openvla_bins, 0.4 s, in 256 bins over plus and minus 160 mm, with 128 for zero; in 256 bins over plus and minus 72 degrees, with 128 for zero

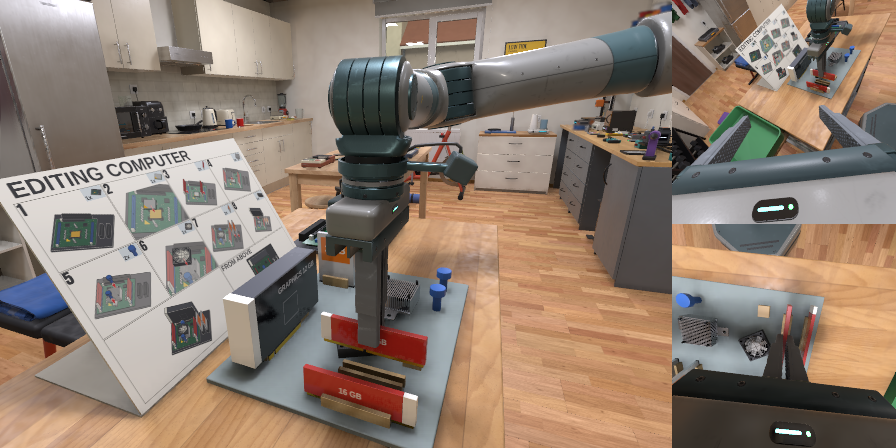R 41 125 433, 2 95 32, -43 30 -85, 6. L -3 9 -1, -34 37 87, 94 6 34, 128. Base. Camera 337, -3 -95 -32

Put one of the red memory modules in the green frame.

126 69 166 121 158 156 0 128 128 128 128 128 128 255 128 128 128
